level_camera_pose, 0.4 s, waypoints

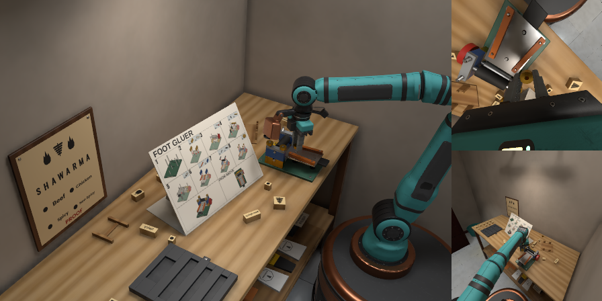R 283 983 1414, -1 100 -1, 34 -1 -94, 24. Base. Camera 1110, 1 58 81, 100 -2 0
R571746603499600499534499406024 B500500500

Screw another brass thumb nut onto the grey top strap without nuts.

R572739623500600500576500435014
